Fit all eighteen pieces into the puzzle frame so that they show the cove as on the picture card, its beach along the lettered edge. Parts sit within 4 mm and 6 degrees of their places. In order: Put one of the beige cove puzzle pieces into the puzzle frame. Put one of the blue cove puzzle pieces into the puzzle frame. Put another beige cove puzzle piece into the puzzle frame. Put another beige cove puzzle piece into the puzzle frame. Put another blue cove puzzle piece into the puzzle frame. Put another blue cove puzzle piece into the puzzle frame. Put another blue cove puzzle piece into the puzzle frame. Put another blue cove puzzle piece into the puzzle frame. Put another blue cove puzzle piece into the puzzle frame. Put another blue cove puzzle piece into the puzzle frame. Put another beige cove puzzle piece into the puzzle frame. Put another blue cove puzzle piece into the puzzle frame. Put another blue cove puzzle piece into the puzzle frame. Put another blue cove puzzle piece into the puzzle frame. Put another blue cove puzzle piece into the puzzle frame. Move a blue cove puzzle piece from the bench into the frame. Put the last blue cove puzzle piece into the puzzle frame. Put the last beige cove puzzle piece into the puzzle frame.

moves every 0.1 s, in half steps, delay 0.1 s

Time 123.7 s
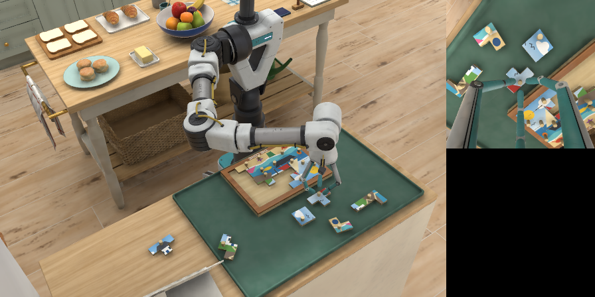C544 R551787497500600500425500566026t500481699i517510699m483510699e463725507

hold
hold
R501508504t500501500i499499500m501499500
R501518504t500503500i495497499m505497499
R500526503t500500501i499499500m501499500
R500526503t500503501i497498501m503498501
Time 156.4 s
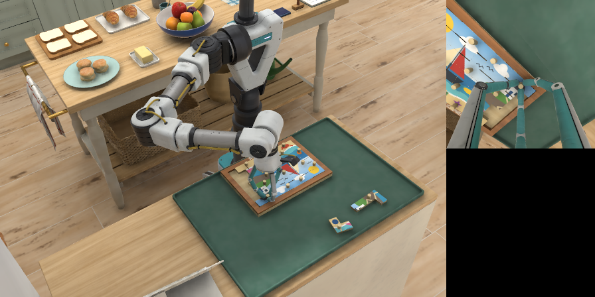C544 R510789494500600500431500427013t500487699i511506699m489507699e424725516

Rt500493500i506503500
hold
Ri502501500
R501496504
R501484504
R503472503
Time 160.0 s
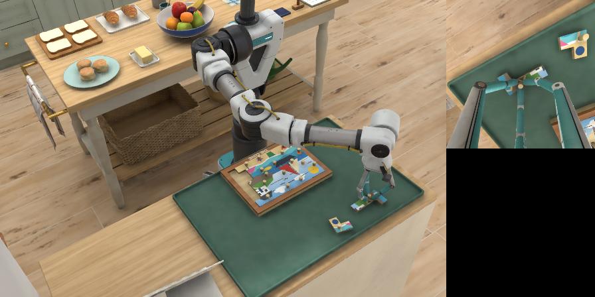C544 R590792492500600500409500542012t500487700i511506699m490506700e503725515

Rt500501500i496498500
Rt500504498i496498498m504497498
Rt500509496i490494495m510494495
Rt500514495i485491493m516491493
R500496503t500514495i484490493m517490493
R500478503m517490493
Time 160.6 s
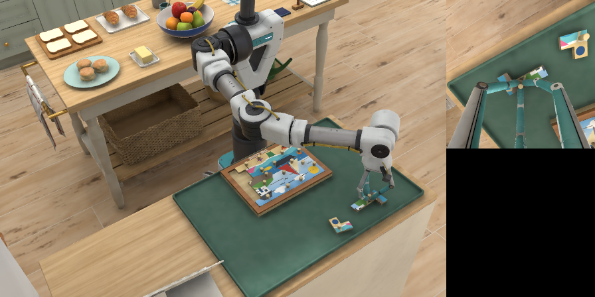C544 R590792492500600500409500542007t500490699i509505699m492505699e503725515

R497454503
R488432505500494500500
R471424510500486500500
R441432513500472500500
R410448520500460500500
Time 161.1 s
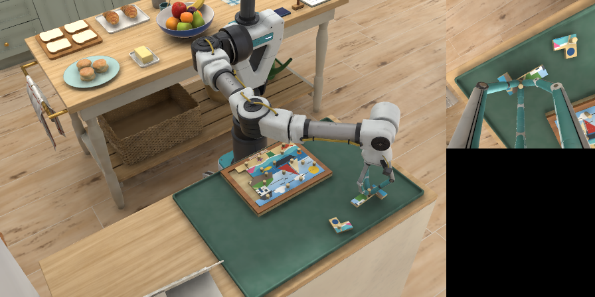C544 R588784493500600500408500540006t500490699i509505699m492505699e502721515

R379466524500446500500
R357482528501436501500
R344492531501432501500
R340496532501428501500
R340498532501428501500
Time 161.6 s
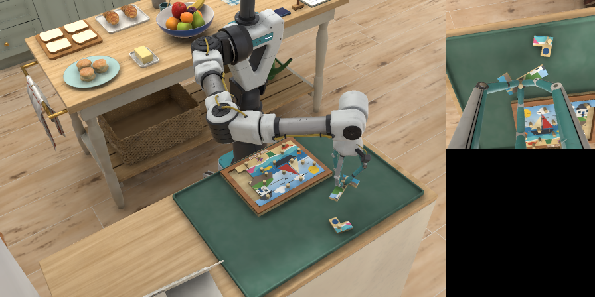C544 R565778496501600499400501505006t500490699i509505699m492505699e477720508

R339498534503426503500
R340498532503428503500
R340498532503428503500
R340498532501428501500
R341498534501426501500
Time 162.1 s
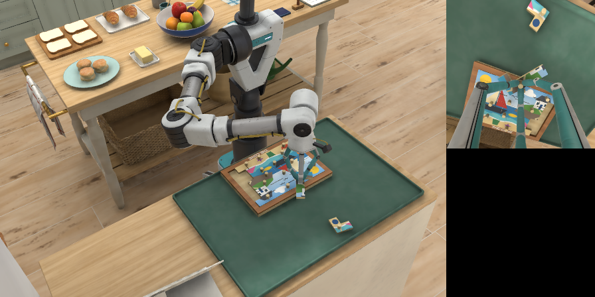C544 R529778502501600500413500451006t500490699i509505699m492505699e439722510

R343498533500428503500
R350498531500432503500
R371506528501442501500
R398514522501452501500
R433528515501468501500
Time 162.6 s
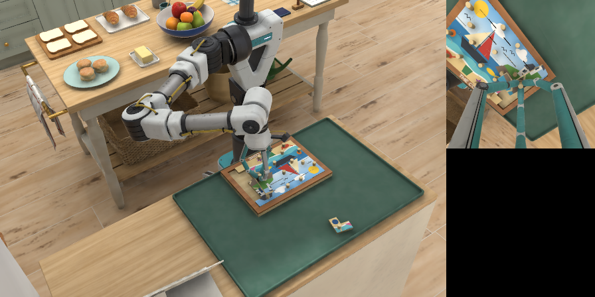C544 R501778507501600499441500419006t500490699i509505699m492505699e415723520

R463538510501482501500
R483538505
R493532504501496501500
R498520504
hold
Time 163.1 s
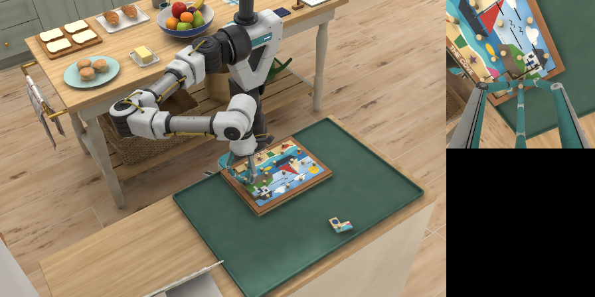C544 R492785509500600500454500411006t500490699i509505699m492505699e406725526

Rt500513496i484490493m516489493
hold
hold
hold
hold
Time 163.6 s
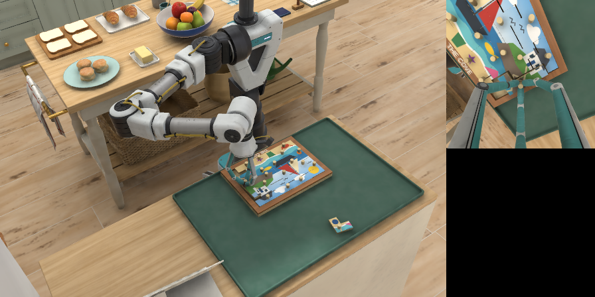C544 R492786509500600500454500411006t500490699i509505699m492505699e406725526

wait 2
R501498501497502500500
R501500501497506500500
R501502501
R501506501500506500500
R501508501
R503508497e497496503
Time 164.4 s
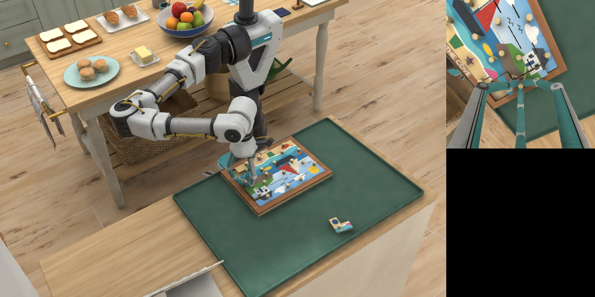C544 R492787509500600500451500413006t500490699i509505699m492505699e406725526

R504506496500500500500
R503504494
R503504497
R501506499
Rt500506498i492495497m508494497
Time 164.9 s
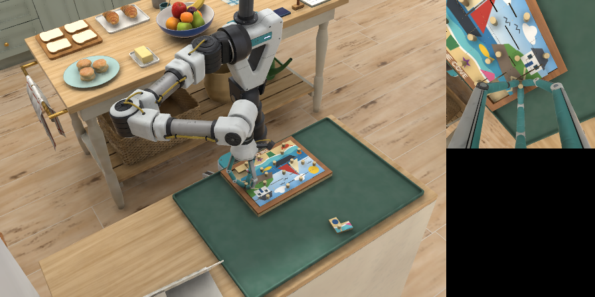C544 R493789507500600500451500413006t500490699i509505699m492505699e407725526

R501500501t500501500i501500500m501500500
R501496501t500499500i501501500m500501500
R501494501t500499500i501501500m499501500
R501492501t500498500i501501500m498501500
Rt500498500i502501500
